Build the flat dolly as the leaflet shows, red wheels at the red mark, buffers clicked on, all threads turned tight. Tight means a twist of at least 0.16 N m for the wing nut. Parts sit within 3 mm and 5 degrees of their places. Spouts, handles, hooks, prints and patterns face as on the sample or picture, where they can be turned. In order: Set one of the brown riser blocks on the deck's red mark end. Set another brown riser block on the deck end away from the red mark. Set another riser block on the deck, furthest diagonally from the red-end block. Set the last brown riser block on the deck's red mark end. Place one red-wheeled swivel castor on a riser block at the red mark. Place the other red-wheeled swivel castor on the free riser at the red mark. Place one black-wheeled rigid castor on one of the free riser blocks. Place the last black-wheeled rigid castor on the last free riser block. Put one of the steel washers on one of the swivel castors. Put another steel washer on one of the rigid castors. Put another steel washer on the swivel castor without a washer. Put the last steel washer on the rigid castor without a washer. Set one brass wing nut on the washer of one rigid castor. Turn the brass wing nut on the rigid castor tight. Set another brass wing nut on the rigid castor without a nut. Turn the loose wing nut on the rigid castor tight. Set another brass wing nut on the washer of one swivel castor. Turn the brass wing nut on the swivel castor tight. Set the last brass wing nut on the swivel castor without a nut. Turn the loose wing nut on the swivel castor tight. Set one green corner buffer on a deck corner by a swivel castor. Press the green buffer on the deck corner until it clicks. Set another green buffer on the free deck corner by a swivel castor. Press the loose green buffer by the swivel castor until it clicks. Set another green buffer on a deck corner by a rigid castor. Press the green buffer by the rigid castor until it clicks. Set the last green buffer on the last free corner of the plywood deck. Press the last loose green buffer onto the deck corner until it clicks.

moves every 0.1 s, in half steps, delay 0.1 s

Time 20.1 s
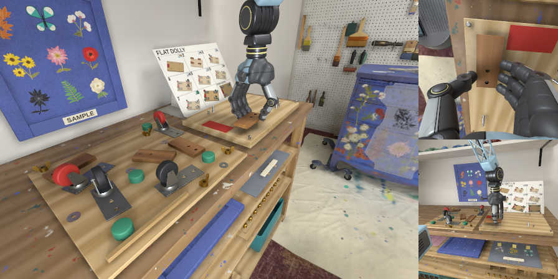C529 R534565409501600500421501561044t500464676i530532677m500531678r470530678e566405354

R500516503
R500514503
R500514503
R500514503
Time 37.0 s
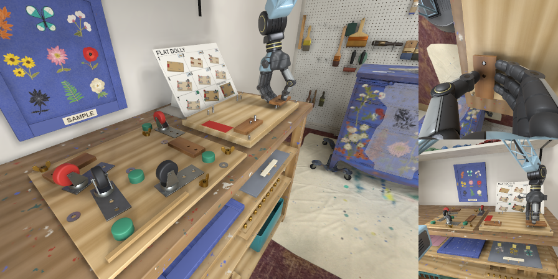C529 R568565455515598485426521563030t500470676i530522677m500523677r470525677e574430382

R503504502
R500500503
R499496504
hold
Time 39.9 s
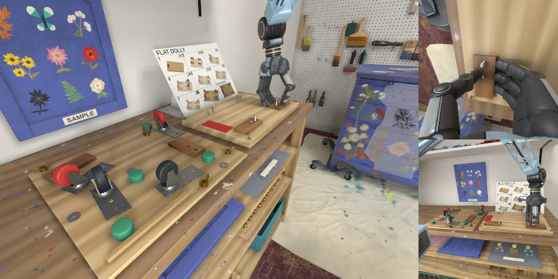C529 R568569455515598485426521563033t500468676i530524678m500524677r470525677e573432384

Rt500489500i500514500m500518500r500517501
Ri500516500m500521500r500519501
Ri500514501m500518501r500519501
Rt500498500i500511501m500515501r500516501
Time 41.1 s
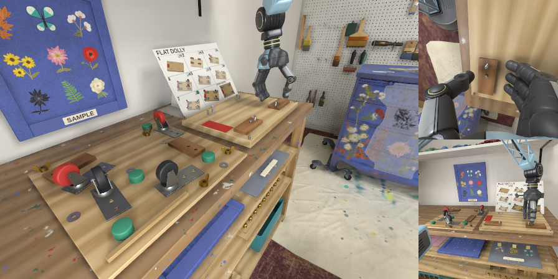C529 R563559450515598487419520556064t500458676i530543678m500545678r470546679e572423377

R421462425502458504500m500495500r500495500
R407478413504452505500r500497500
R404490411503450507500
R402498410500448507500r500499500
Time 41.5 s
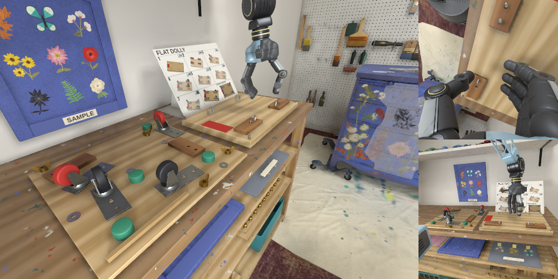C529 R547553435515599494406516531060t500458676i530541678m500541678r470541678e570413366

R402502410500448507500
R405504409500448507500
R405502409500450507500
R404502411498450506500
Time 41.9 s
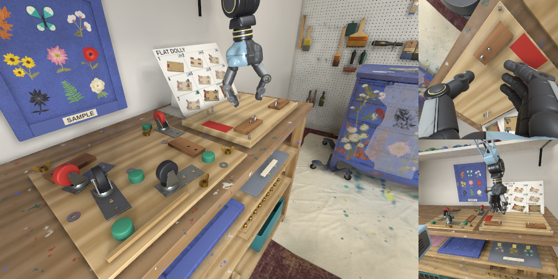C529 R528553416511599500401511494060t500458676i530541678m500540678r470541678e567405355

R404504411498450506500
R404506411497448508500
R405512409497448508500
R404526411495450507500
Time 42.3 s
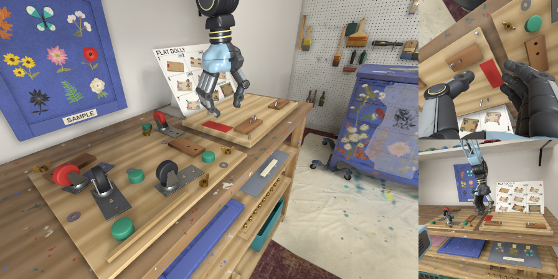C529 R505554394505600503411506454060t500458676i530541678m500540678r470541678e562401346

R408538416495452507500
R419550424495458507500
R435552440497464505500
R454548458498474503500
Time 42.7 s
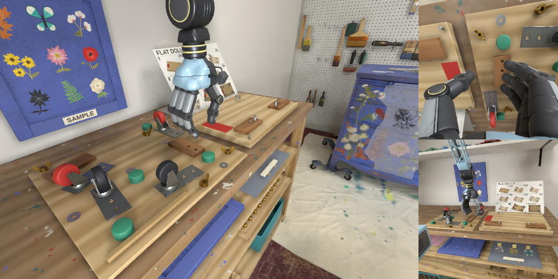C529 R490561379501600501427502431060t500458676i530541678m500540678r470541678e557403346

R473540476498484503500
R488526489
R496514499
hold
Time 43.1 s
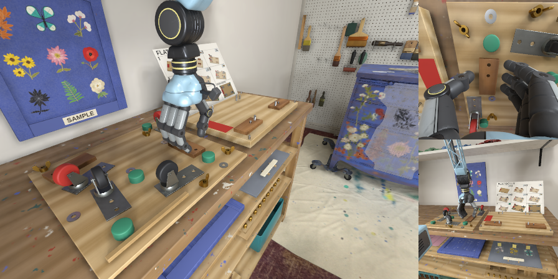C529 R484568374500600501435500424060t500458676i530541678m500540678r470541678e551408349

hold
hold
R500508503498500499500
R500518503
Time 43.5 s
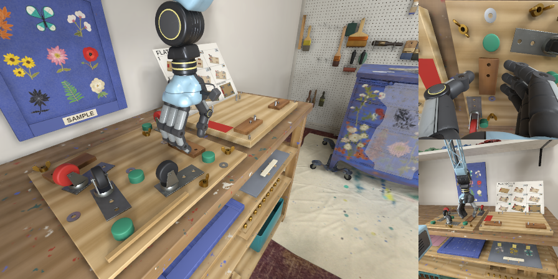C529 R484568374500600500434500425060t500458676i530541678m500540678r470541678e551408349

R501526506
R500528503
R500526503
R500522503
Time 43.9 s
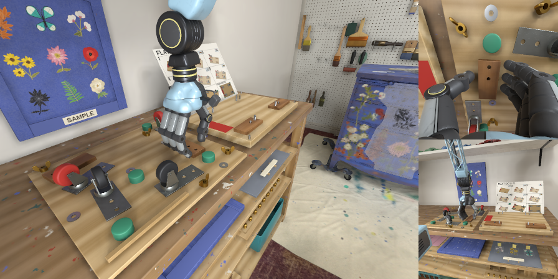C529 R484572374500600500434500424060t500458676i530541678m500540678r470541678e549411351

R500516503
R500514503
hold
hold
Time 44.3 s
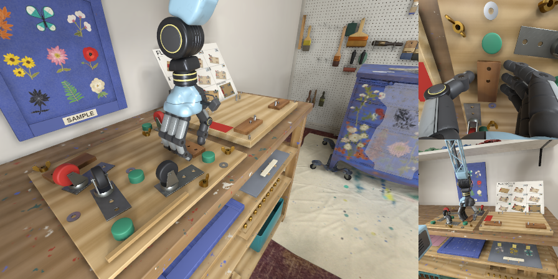C529 R484574374500600499435499424059t500458676i530540678m500540678r470540678e548412352

Rm500501500
R502508501
hold
Rt500499500i500501500
hold
Rm500501500
Ri500501501
hold
Ri500500501r500499500
Rt500504500i500496500m500496500r500496500
Rt500505500i500495500r500495500
Rm500495500r500495500
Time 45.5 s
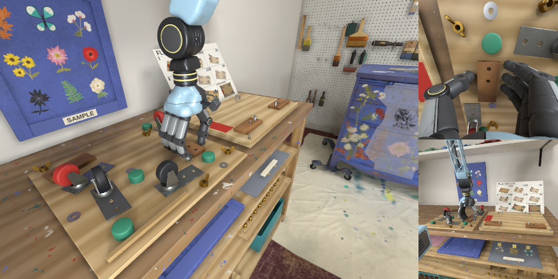C529 R484574374500600499434499425059t500457676i530540678m500540678r470540678e549412353

R502510504t500505500i500495500m500495500r500495500
Rt500505500i500495500m500495500r500495500
R502508504t500505500m500495500r500495500
Rt500505500i500495500m500495500r500495500
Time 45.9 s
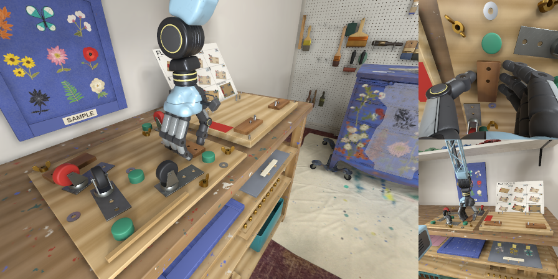C529 R484574374500600499434499425049t500462676i530538678m500534678r470535678e548412353

Rt500499500i500495500m500501500r500499500
Rt500499500i500495500m500501500
Ri500495500
hold
Ri500495500
Rt500507498i500498499m500497499r500497499
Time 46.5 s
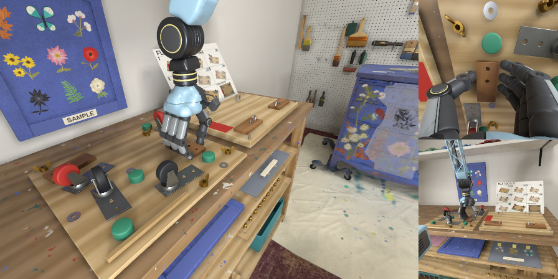C529 R484574374500600500434500425049t500462676i530532678m500534678r470533678e548412352

Rt500516496i500493498m500492498r500492498
Rt500524493i500489497m500488497r500488497
Rt500523493i500488497r500487497
Ri500487497m500488497
Rr500487497
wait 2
R503502502
R502496504
R503492507
R505488513500504500500
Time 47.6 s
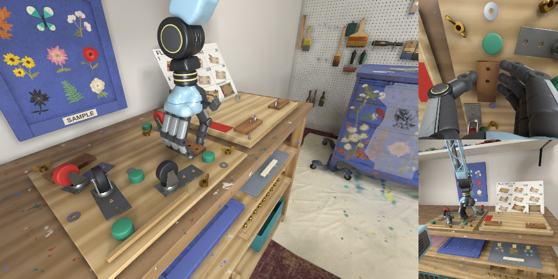C529 R484574375500600500434500425044t500465675i530532677m500532677r470532678e549411352

R513480531500512500500
R522466552500520500500
R535452578500530500500
R545444600498540499500
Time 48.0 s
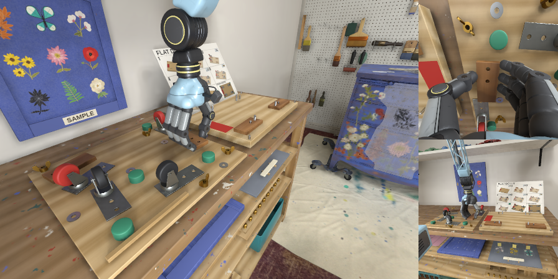C529 R487569380500600500429500430044t500465675i530532677m500532677r470532678e552410352

R552450614498546499500
R552460622500548500500
R554476625500548500500
R554490625500550500500
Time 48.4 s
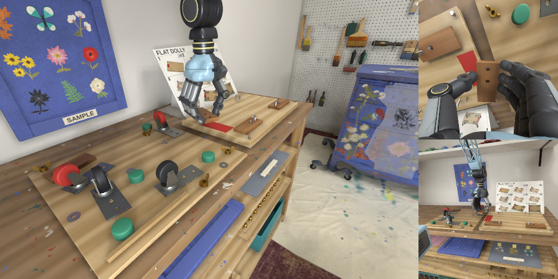C529 R497558402500600499411500455044t500465675i530532677m500532677r470532678e560408355

R555500624500550500500
R555502624500550500500
R555502624503548500500
R554504625503548500500
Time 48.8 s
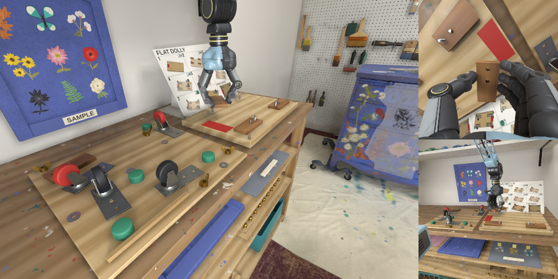C529 R508557427500600499401499490044t500465675i530532677m500532677r470532678e563414364

R553504623501548498500
R555504624500550500500
R552504624502550501500
R553502623503548500500
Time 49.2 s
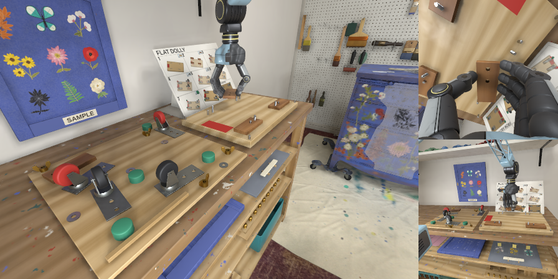C529 R519557453500600499403500525044t500465675i530531677m500532677r470532678e564424375

R550504613501544498500
R542508600500538500500
R531514578502530501500
R521516557503520500500
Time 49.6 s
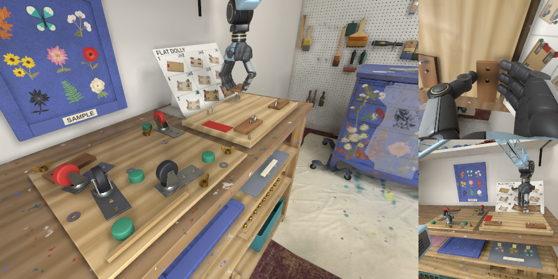C529 R529557475500600499416501554044t500465675i530531677m500532677r470532678e566438386

R510516531503510500500
R503512517503504500500
hold
hold
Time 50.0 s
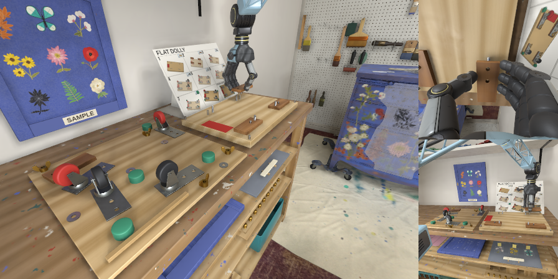C529 R533560483500600500422500563044t500465675i530531677m500532677r470532678e566445390

hold
hold
R498504503
R494508501
R493510500498500499500
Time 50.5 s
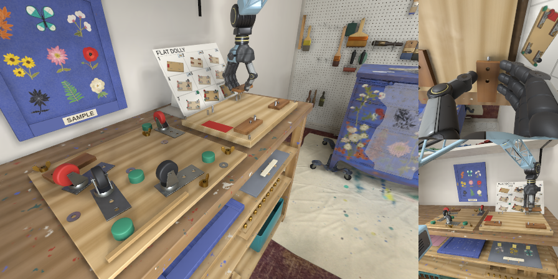C529 R533560483500600500422500563044t500465675i530531677m500532677r470532678e566444389

R493512500
R493512500
R493510500498502499500
R494508501
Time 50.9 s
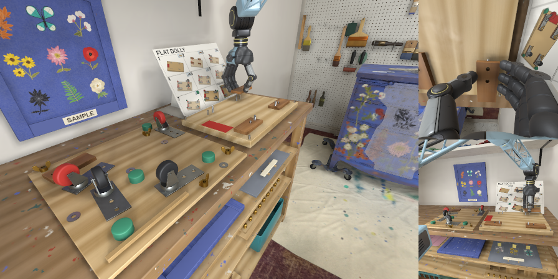C529 R531562482500600500422500563044t500465675i530531677m500532677r470532678e565445390

R498510503
R499510504
R499510504
R498510506
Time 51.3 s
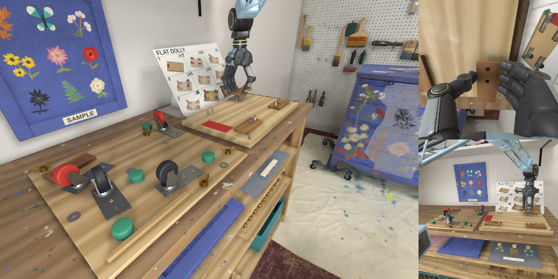C529 R531563481501600499423501563044t500465675i530531677m500532677r470532678e564446390

R499512504
R499514504
R499516504
R499516504
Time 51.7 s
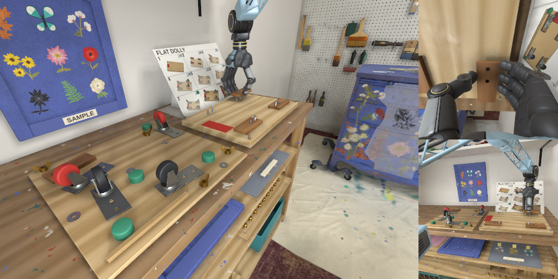C529 R531565481501600499423501563044t500465675i530531677m500532677r470532678e564447390

R498514506
R498514506
R498514506
R499514504
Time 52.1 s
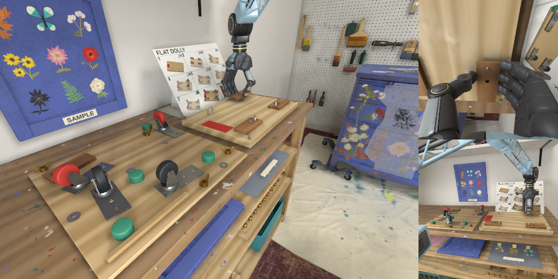C529 R531567481501600499423501563044t500465675i530531677m500532677r470532678e564448391

R499514504
R499514504
R499514504
R498510503
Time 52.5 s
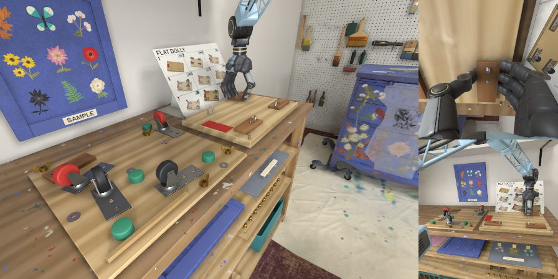C529 R531570481501600499423501563044t500465675i530531677m500532677r470532678e564449391

hold
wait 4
R498506506
hold
R502504504
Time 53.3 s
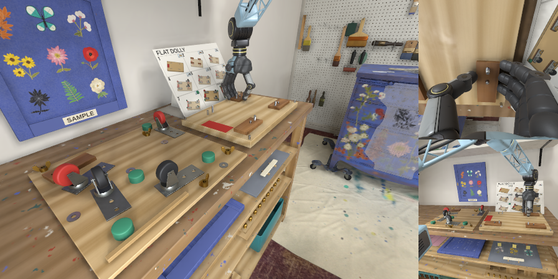C529 R531571481500600499423501563044t500465675i530531677m500532677r470532678e564450392

R499504504
R499504504
hold
hold
hold
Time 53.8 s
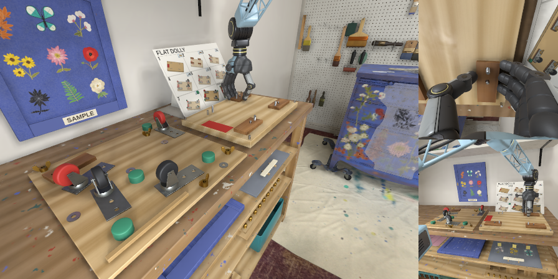C529 R531570481500600499423501563044t500464675i530531678m500532678r470532678e564449391

Rt500520495i500489498m500489498r500488498
R498504506t500509498i500495499m500495499r500495499
Rt500499500i500500501m500501500r500501500
Ri500501500
Rm500501500r500501500
Rt500500499i500502500m500501500r500501500
Rt500499500i500503500m500502500r500502500
Rt500495500i500508500m500506500r500507500
R497504505t500494500i500509500m500506500r500509500
Ri500510500r500509500
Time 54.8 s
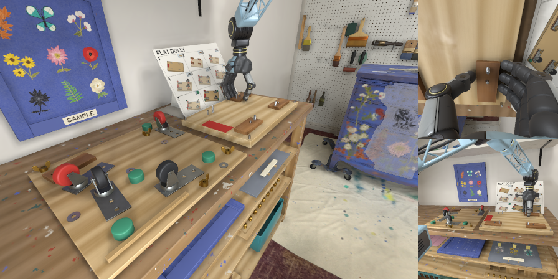C529 R531570481500600499423501563053t500460675i530536678m500536678r470536678e564450392

Rt500498500i500506500r500505500
R499502504i500503500m500502500r500501500
R499498504i500499501r500499501
R498484503
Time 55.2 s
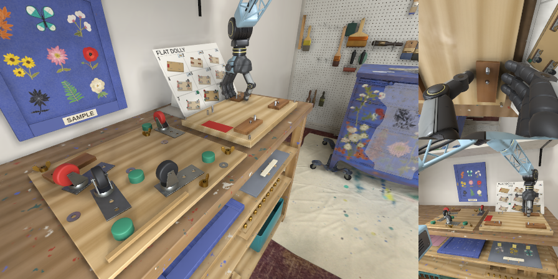C529 R531570481500600499423501563060t500457675i530543677m500540678r470542678e564450392

R493470500r500498500
R480454486500498500500i500498500
R465444470i500499500
R444444451500498500500
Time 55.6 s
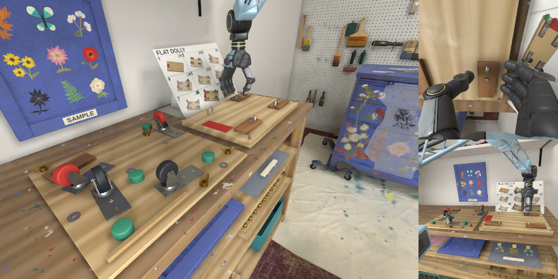C529 R528563479500600499422501563060t500457675i530541678m500540678r470541678e564445389

R425452436500496500500
R413468422
R404482414498496499500
R402494410498496499500
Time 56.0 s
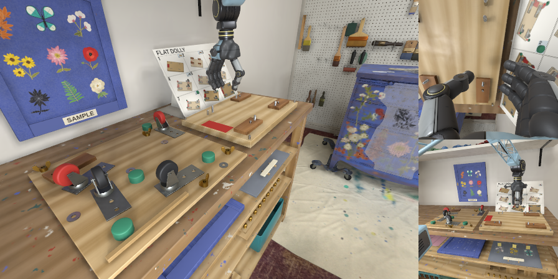C529 R513553464500600500421500561060t500457675i530541678m500540678r470540678e558434379

R401500411497494500500
R402502410
R402504410500496500500
R402504410500496500500
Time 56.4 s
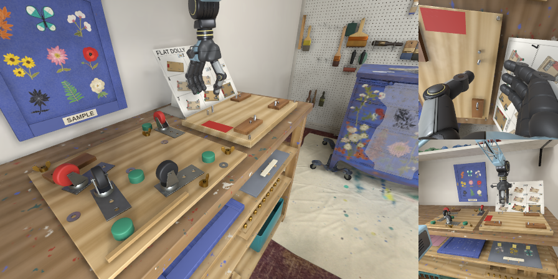C529 R493553445500600499419501559060t500457675i530541678m500540678r470540678e549427369

R402502410499496502500
R403502412499496502500
R404504411500496500500
R402504410500496500500
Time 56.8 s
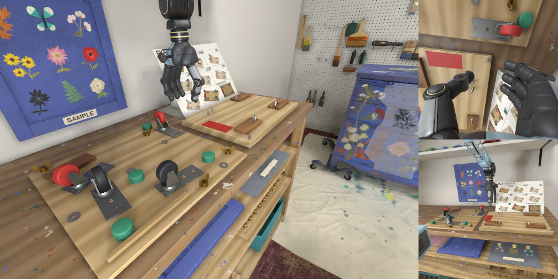C529 R473553426500600500417500556060t500457675i530541678m500540678r470540678e540423359

R402502410500494500500
R404502411
R404502411497496500500
R404504411497496500500
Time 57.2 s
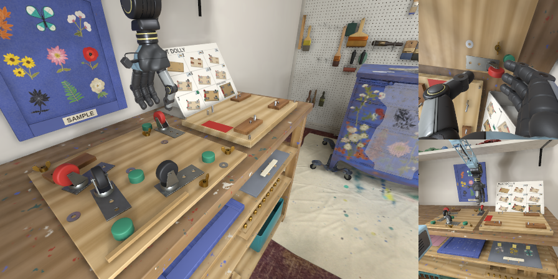C529 R453553406501600500416500554060t500457675i530541678m500540678r470540678e530423349

R402504410500494500500
R403506408
R403506408499496502500
R405518409499496502500
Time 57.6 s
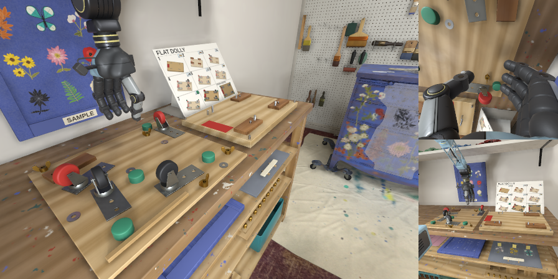C529 R433553387501600500414501551060t500457675i530541678m500540678r470540678e520425340

R405532412499496502500
R412546419500496500500
R424552430500496500500
R443550448
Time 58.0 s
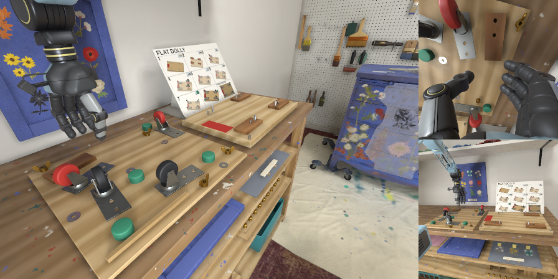C529 R412561367501600500412501548060t500457675i530541678m500540678r470540678e507436330

R464544465500498503500
R483532486
R493520495
hold
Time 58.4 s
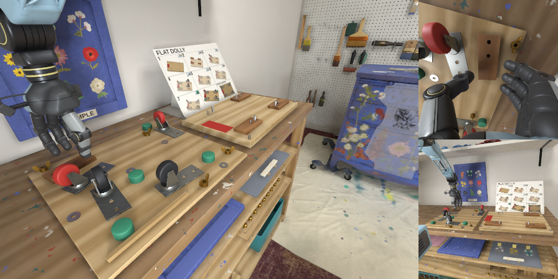C529 R407567362500600500412500548060t500457675i530541678m500540678r470540678e503440328

hold
hold
hold
hold
hold
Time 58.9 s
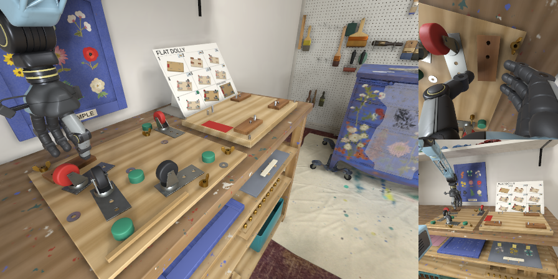C529 R407568362500600500412500548060t500457675i530541678m500540678r470540678e502441329

R502502501
R504502501
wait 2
R502502501
hold
R502506501
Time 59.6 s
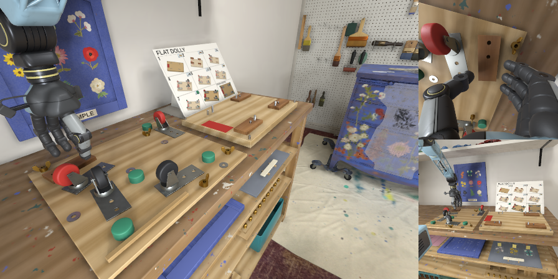C529 R407568362500600500412500548060t500457675i530541678m500540678r470540678e503440328

R501516498
R501524496
R502528497
R502528501
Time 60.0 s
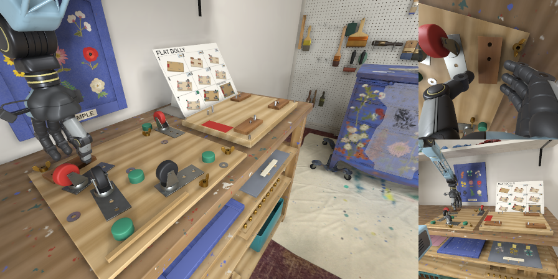C529 R407571361500600500412500548060t500457675i530541678m500540678r470540678e502441328

R500526503
R500522503
R502518501
R502516501
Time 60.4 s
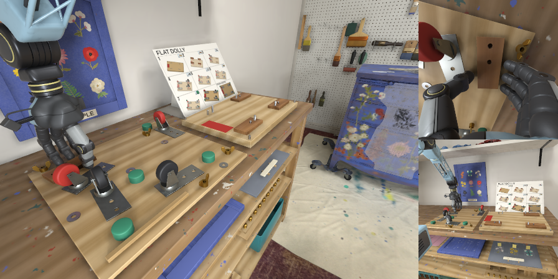C529 R407575361500600500412500548060t500457675i530540678m500540678r470540678e501444329

R502514501t500500501
R502512501
hold
R502510501
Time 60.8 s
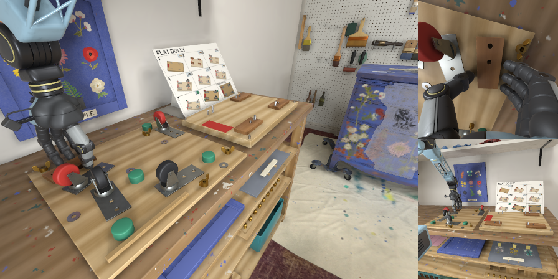C529 R407575361500600500412500548060t500457676i530541678m500540678r470540678e501444329

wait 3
Rt500502500i500498500m500498500r500498500
Rt500505500i500495500m500496500r500495500
hold
Rm500496500r500495500
Rt500505500i500495500m500496500r500495500
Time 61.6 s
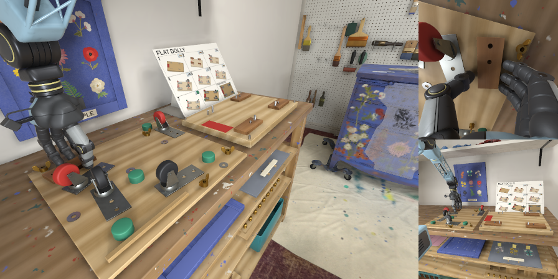C529 R407575361500600500412500548055t500458676i530538678m500537678r470536678e501444329

R500510503500500500500t500505500i500495500m500496500r500495500
Rt500505500i500495500m500496500r500495500
Rt500505500i500495500m500496500r500495500
R502508501t500505500i500495500m500496501r500495500
